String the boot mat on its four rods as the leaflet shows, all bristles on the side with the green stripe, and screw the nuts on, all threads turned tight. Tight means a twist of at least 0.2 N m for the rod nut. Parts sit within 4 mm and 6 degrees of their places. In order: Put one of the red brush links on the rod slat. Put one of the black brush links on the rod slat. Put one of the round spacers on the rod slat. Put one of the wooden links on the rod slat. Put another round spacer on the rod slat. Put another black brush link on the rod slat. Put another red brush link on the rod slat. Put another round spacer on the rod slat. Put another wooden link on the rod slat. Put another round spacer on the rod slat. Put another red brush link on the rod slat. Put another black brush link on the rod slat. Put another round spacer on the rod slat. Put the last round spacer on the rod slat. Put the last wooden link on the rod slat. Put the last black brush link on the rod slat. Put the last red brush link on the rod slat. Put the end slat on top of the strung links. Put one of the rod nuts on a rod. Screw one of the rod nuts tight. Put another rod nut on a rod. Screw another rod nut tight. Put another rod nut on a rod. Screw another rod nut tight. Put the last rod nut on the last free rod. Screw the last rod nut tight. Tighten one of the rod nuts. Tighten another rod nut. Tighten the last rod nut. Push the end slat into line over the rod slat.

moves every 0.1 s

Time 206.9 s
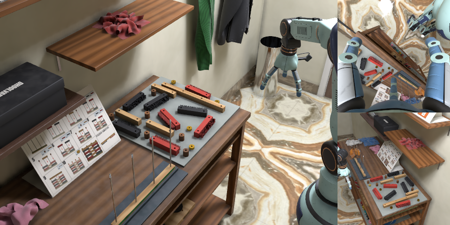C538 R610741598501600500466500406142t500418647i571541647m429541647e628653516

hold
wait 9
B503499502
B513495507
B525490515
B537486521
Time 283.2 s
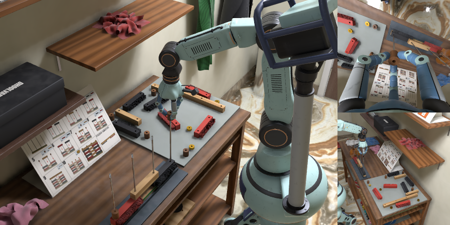C538 R498746559499600500429499430021t500482646i516509646m483510646e577652539

R500501500
hold
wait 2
R500502500
R500504500
R500505500
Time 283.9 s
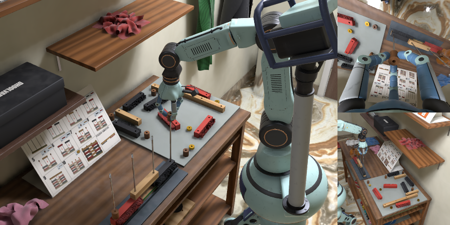C538 R498748559499600500429500430021t500482646i517509646m483510646e576652539

R500505500
R500505500
R500505500
R500505500t500503499i496498498
R500505500
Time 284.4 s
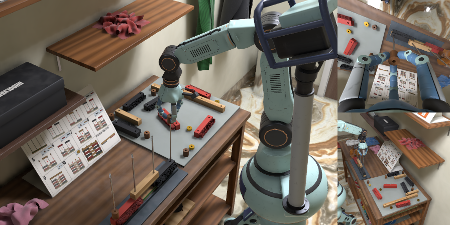C538 R498750559499600500429500430021t500482646i517509646m483510646e575652539

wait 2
R500500500
hold
R500501500
R501504501497500503500
R501510501494500506500
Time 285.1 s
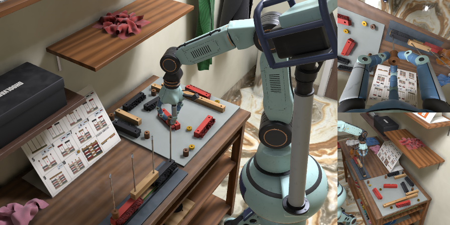C538 R498753559496600497429495430021t500482646i516509646m483510646e575652539

R502518502489500511500
R503526503484500516500
R503530504483500518500
R502532504485500516500
R501536504490500511500
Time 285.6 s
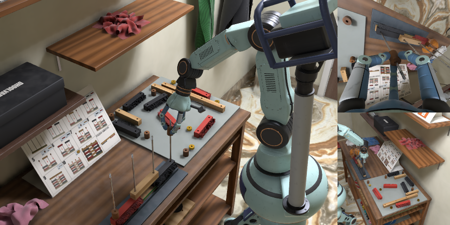C538 R498766560472592472434461436021t500483646i517510647m483510646e573653542

R501541503495500506500
R501544501498500503500
R500545500
R500546500
R500543500
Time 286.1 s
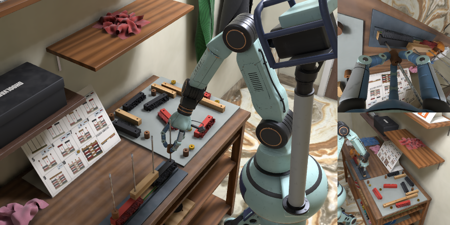C538 R498790560467588467437453438022t500484645i518511647m483510646e556660553

R501537500
R500529500
R500518500t500500501i494495498m503499499
R500509500i493495497
R500503500m504499499
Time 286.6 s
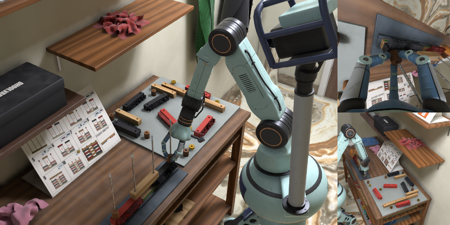C538 R499803560467589467437453438022t500483646i518511647m483510646e545667560

Ri493496497
Rt500501499
hold
Ri495497498m502499499
Rt500501500i498499499m501500499
Rt500499501i501501500m499501500
Rt500497500i503502500m497502500
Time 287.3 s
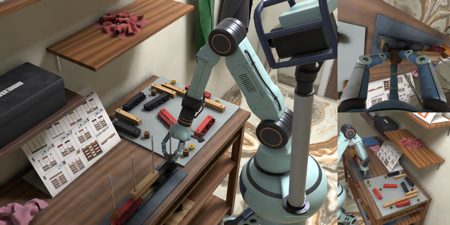C538 R499803560467589467437454438023t500483646i519511647m483511646e545667560

Rt500494500i504502500m495503500
Rt500489500i507504499m492504500
Rt500491500i505502499m495503500
Rm497501500
Ri501500500
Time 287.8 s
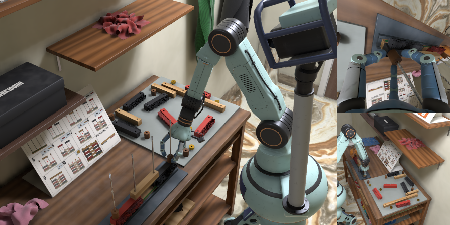C538 R499803560467589467437453438040t500472647i525514646m476514646e545667560

hold
Ri499500500
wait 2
R500492500
R500482500
R500467500
R500453500
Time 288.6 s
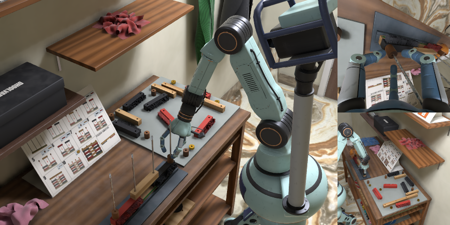C538 R499795560467589468437454438041t500471646i525514646m476514646e551662556

R500443499
R500439499
R500437499
R500438500
R499440502500499500500
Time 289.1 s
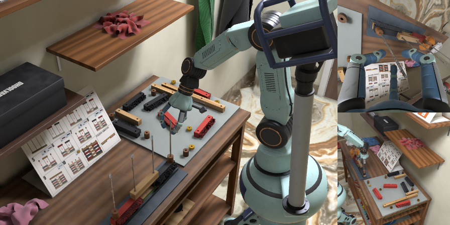C538 R499762560467589468437454438041t500471646i525514646m476514646e575652541

R496446506500497500500t500494500i506503500m494503500
R490463516503493500500t500483500i515508500m485509500
R483485527506489500500i514508500
R476509536509485501500m490506500
R474527542511482501500
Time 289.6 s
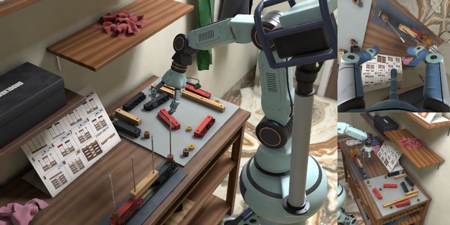C538 R492747571471591471448460425072t500455646i538522647m462522646e573653543

R475538542512480500500
R477544539512479500500
R478548537511479500500
R479549534511479499500
R479550533511479499500
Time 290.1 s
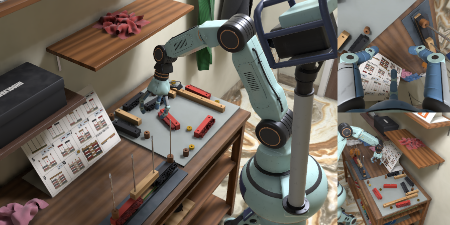C538 R480771593482597481483478404074t500454646i539522646m461523646e550664560

R479551533510479499500
R478549534509479498500
R477547536509479497500
R474542538509479497500
R471536539508478497500
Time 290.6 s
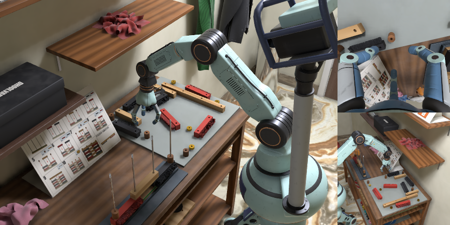C538 R467797613493599492522493403074t500454646i539522646m461523646e530686575

R469527539507479497500
R470519538507482497500
R477511528505487498500
R485506516503492499500
R493502508502496500500
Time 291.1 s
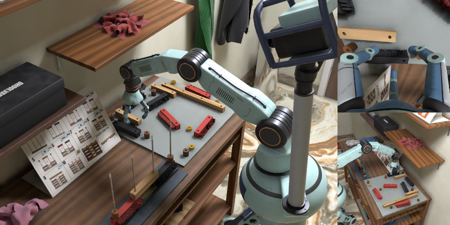C538 R454806630500600500549500413074t500454646i539522646m461523646e519709583

hold
hold
hold
hold
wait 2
R497502498
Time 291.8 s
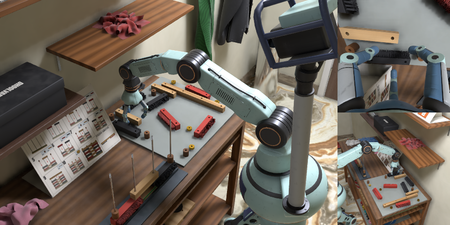C538 R454806631500600501550501414074t500454646i539522646m461523646e519709583

R494506497499502500500
R491511495499503500500
R489515494500504500500
R490518494500503500500
R493520496500502500500
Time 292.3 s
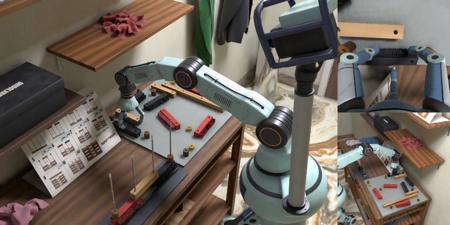C538 R449813628500600500546500411074t500454646i539522646m461523646e516716583

R496518498500502500500
R499516499
R500512500
R500508500
hold
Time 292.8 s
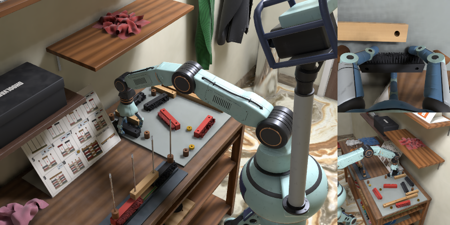C538 R448820628500600500544500410074t500454646i539522646m461523646e515722583

R500501500
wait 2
Rt500506500i495497500m505497500
Rt500512500i490494500m510494500
Rt500508500i493496500m506496500
Ri495497499m505497499
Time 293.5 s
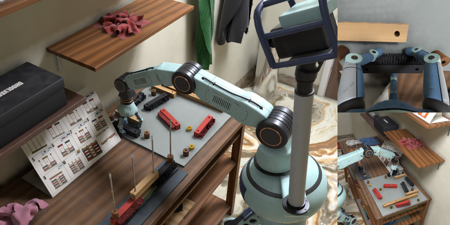C538 R448820628500600500544500410059t500463647i532518647m467519647e515722584

Rt500505499i492496498m509495498
Rt500506498i491496497m510494497
Rt500508498i491496498m511494497
Rm511493497
Ri493499499
hold
Ri493500499m510493497
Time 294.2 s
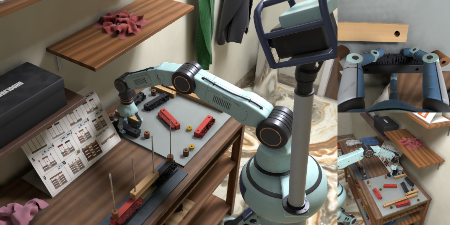C538 R448820628500600500544500410053t500466646i529515646m468519646e514722583

hold
hold
R500492500
R501484498i493501499
R504475490500503500500
R507470479500507500500
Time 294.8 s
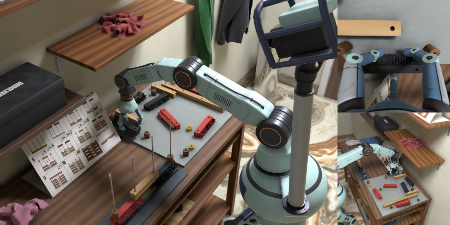C538 R449812625500600500541500409053t500466646i529516646m467518646e516716582

R510470465500512500500
R513475452499517499500
R513478446499519499500i493497498m511494498
R511478443500520499500
R508476443499520500500
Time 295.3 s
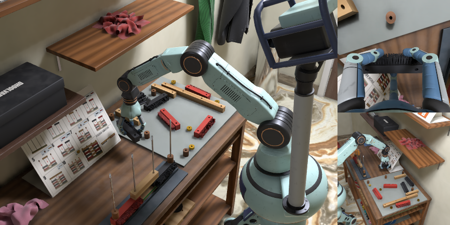C538 R456799597500600500509500400053t500467646i529515646m467519647e522691567

R505474443499520500500
R502470444499520499500
R500468446499520499500
R497467447499520499500
R496466448499520499500i493500499m511493497
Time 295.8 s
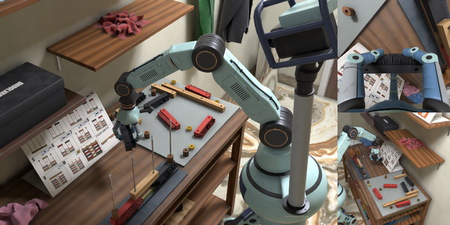C538 R456784570500600500474500403052t500467646i529514646m467519647e529676551

R495465448499520500500
R495463448499520500500
R495463448499520500500
R495464448499520500500
R496465448499520499500
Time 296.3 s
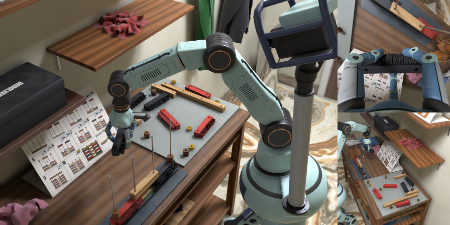C538 R454764541499600500440500420052t500467646i528514646m467518647e536669538

R498467448499520499500
R498468446499520500500i493501498
R499470445499520500500
R500475448499519500500
R501480454499517500500
